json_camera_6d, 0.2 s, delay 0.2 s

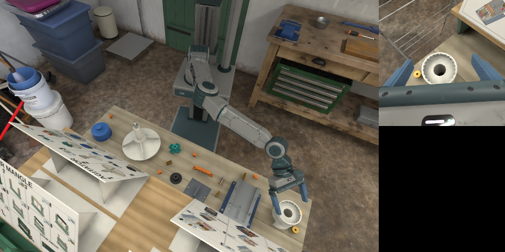R 377 290 771, 28 96 9, -93 30 -24, 110. Camera 956, 2 -59 -81
{"arm": {"position": [0.377, 0.290, 0.771], "rotation": [0.253, 0.015, -0.967, -0.925, 0.296, -0.237], "gripper": 0.110}}

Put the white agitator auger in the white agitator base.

{"arm": {"position": [0.380, 0.295, 0.775], "rotation": [0.253, 0.012, -0.967, -0.924, 0.300, -0.238], "gripper": 0.110}}
